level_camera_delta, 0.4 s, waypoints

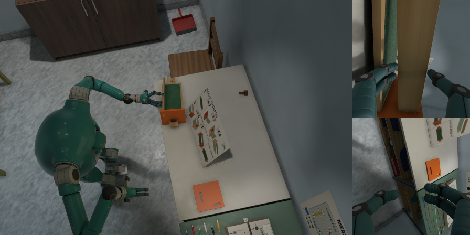R -274 1599 310, 53 83 14, 84 -54 -1, 47, tips 0 -32 130, 12 32 130, -12 31 130. L -194 1740 967, 100 -3 -4, -2 -97 24, 62, tips 0 42 145, 12 -35 146, -12 -39 146. Base. Camera 1827, -5 90 43, 100 6 0

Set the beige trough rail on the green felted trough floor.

R501500500500500500501t500499500i500500500m500500500 L495501500500500500509t500501501i500487500m500497501 B500500500
